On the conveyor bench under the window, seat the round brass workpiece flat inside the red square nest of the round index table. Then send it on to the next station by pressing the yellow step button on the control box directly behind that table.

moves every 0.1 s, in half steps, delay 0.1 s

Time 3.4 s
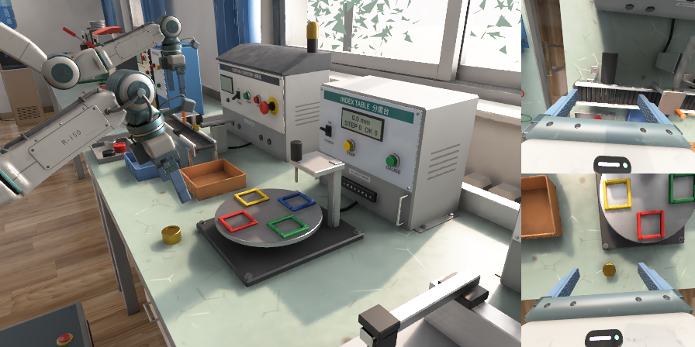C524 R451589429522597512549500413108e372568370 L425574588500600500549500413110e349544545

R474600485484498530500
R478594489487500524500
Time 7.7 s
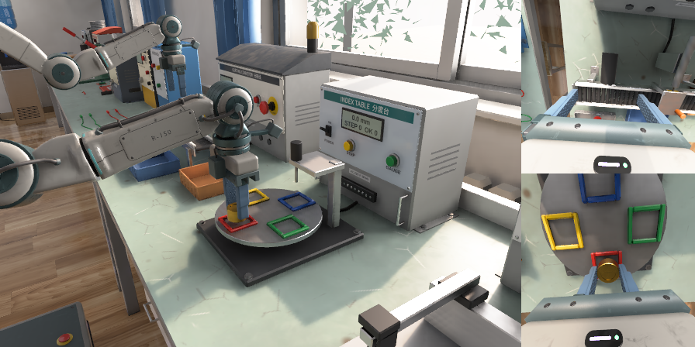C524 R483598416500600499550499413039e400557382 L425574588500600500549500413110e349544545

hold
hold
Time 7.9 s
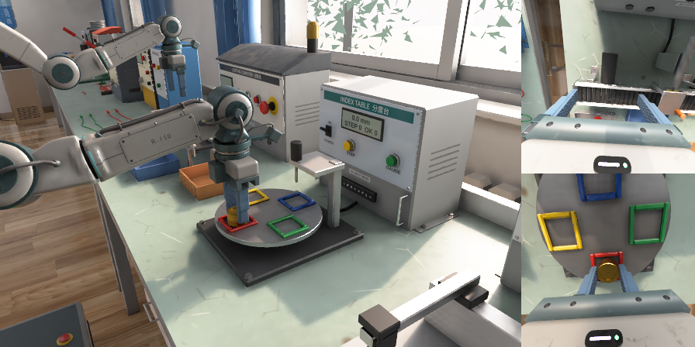C524 R483600416500600499550500413039e400557382 L425574587500600500549500413110e349544545

hold
R498498500500500500517
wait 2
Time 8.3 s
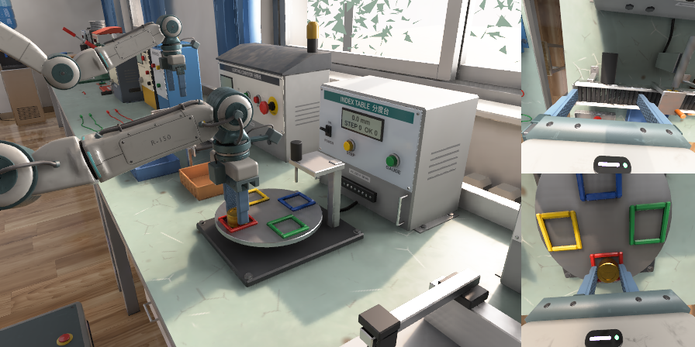C524 R483600416500600499550500413039e399558382 L425574587500600500549500413110e349544545

hold
hold
hold
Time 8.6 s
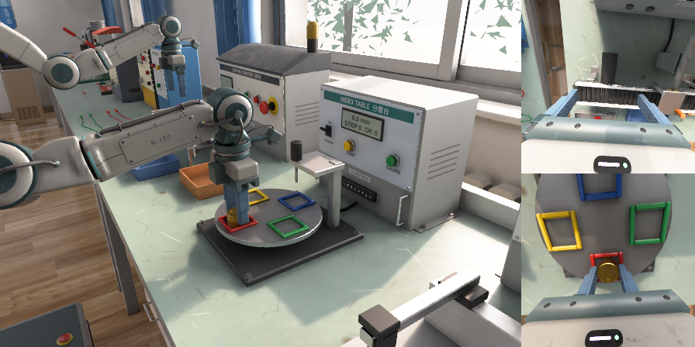C524 R483600416500600500550500413039e399558383 L425574587500600500549500413110e349544545

hold
hold
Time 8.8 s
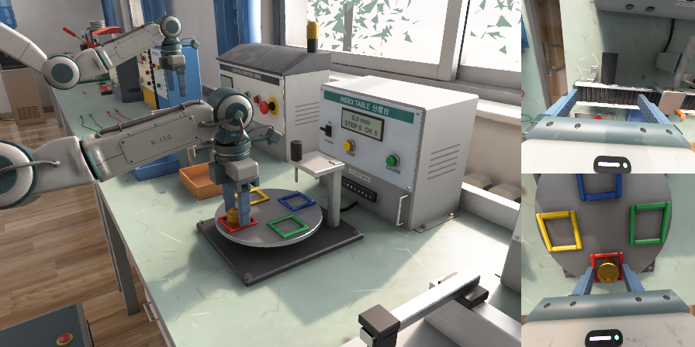C524 R483600416500600500550500413056e399558383 L425574587500600500549500413110e349544545

hold
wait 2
R501462506501500492500
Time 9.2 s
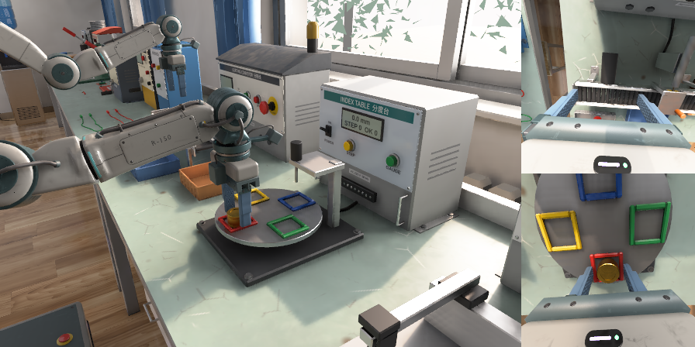C524 R483600416500600499550500413056e399558383 L425574588500600500549500413110e349544545

R508430515502500486489
R528410543503500471500
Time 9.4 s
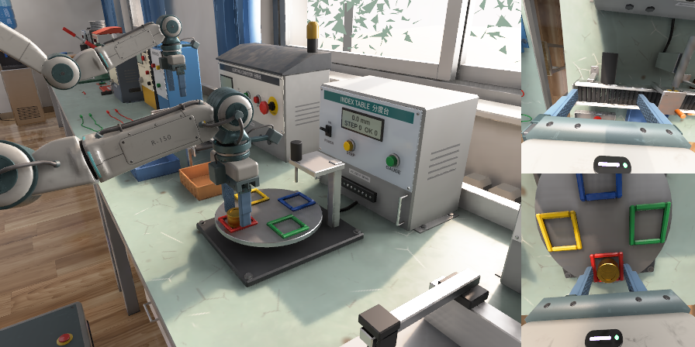C524 R483600416500600499550500413056e399558382 L425574587500600500549500413110e349544545

R546414575503500461470
R563428603504500453500
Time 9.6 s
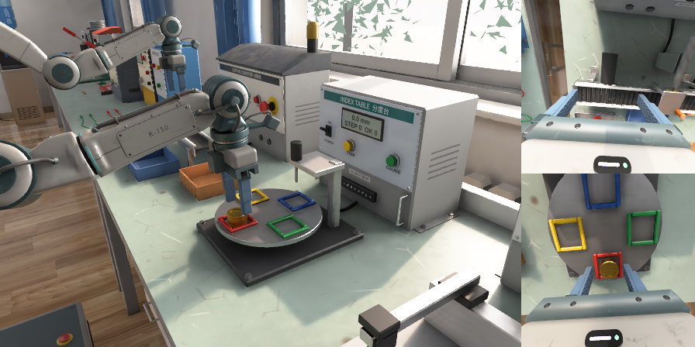C524 R485593418506600500550497413056e400557382 L425574587500600500549500413110e349544545

R575440618504502449460
R583450619506502449467
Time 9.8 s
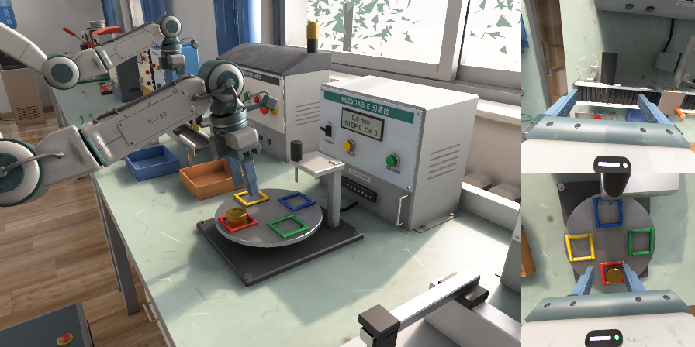C524 R488588423515599501550493413052e400558387 L425573587500600500549500413110e349544545

R591454614505500447480
R599460601505500447500
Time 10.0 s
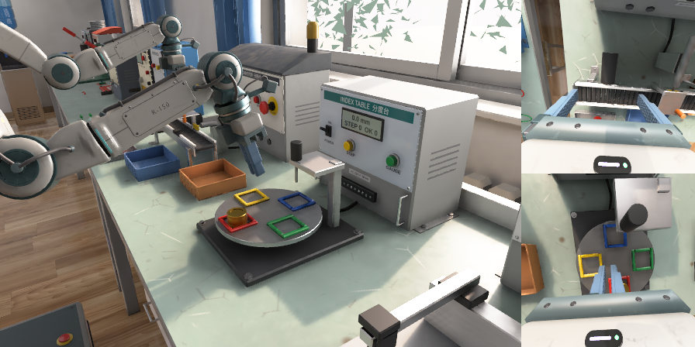C524 R496583435532595502547486413007e401559396 L425574588500600500549500413110e349544545

R608466587505500445500
R620472574505500445500
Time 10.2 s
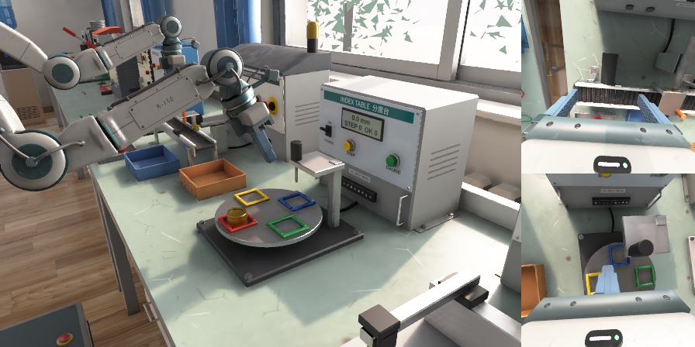C524 R504580444545589503545481413000e401559403 L425574588500600500549500413110e349544545

R626478561504500447500
R625482549504500451500
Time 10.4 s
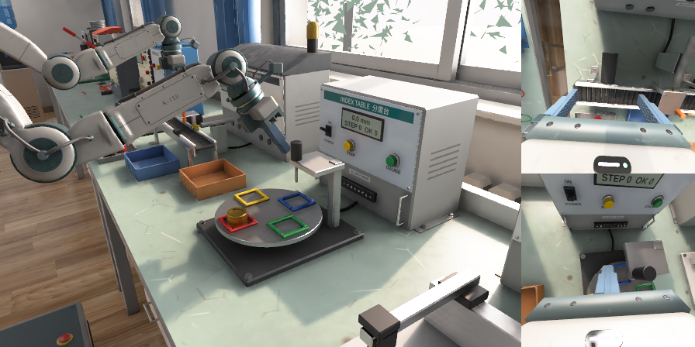C524 R513578450557582504541476412000e403557409 L425574588500600500549500413110e349544545

R611486535503500457500
R575490521
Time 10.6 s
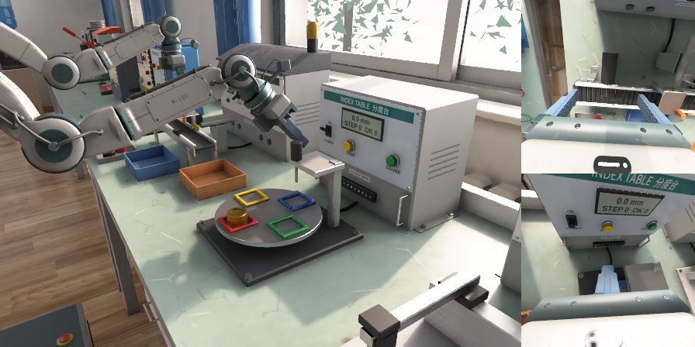C524 R523576454568573505538471412000e405555414 L425574588500600500549500413110e349544545

R539494509502498484500
hold
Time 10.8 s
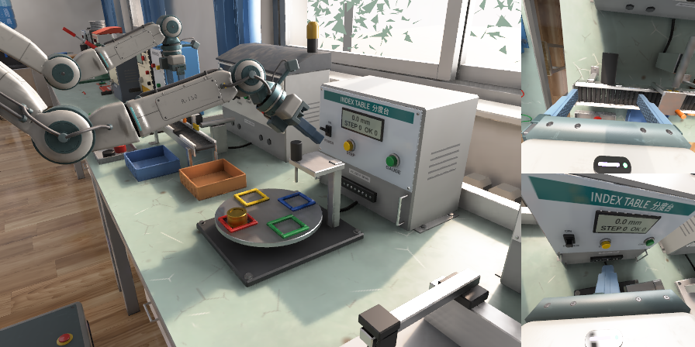C524 R531576457575566505535468412000e408552417 L425574588500600500549500413110e349544545

hold
hold
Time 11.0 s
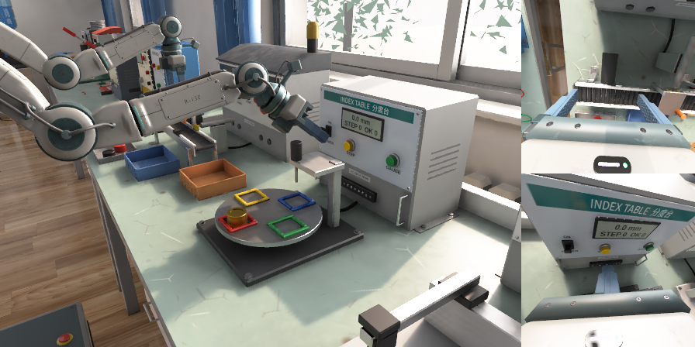C524 R533576457576565506534468412000e408552417 L425574588500600500549500413110e349544545

hold
R514512500
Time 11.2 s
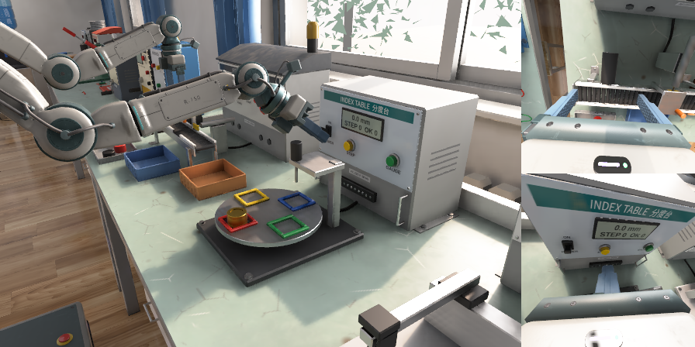C524 R533576457576564506534468412000e408552417 L425574588500600500549500413110e349544545

R528524501
R540534501
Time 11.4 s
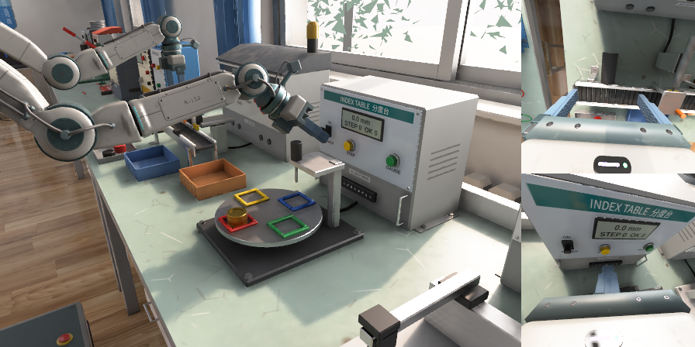C524 R534576457577564506534468412000e409551417 L425574588500600500549500413110e349544545

R545536503
R543528507
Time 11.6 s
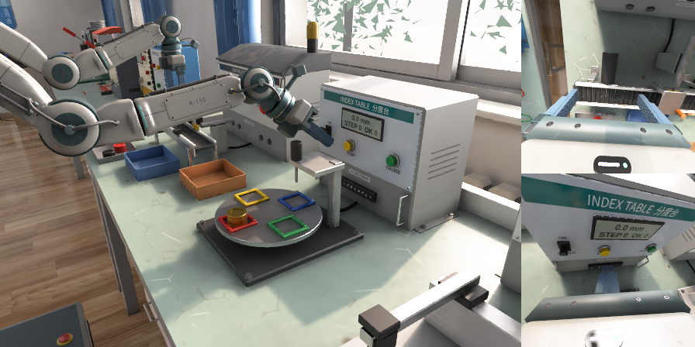C524 R537579457576564506534468412000e411549418 L425574588500600500549500413110e349544545

R540518511
R534508514
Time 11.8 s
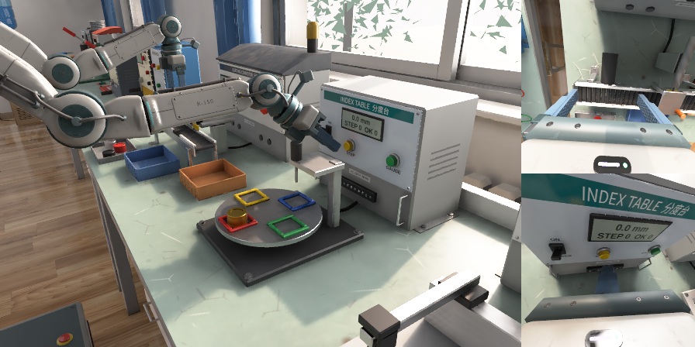C524 R540581457576564506534468412000e414546420 L425574588500600500549500413110e349544545

R526500515
R515496510
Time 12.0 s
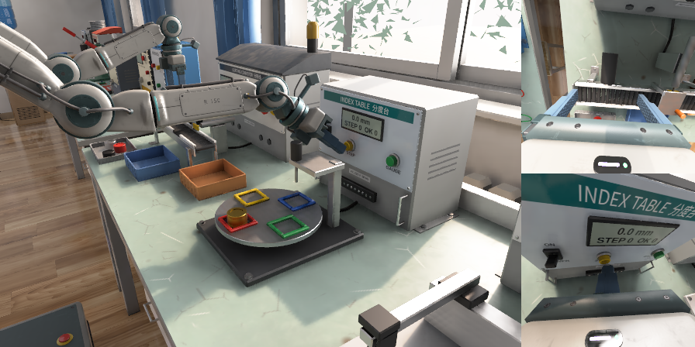C524 R543583458576564506534468412000e417542422 L425574588500600500549500413110e349544545

hold
R502496504
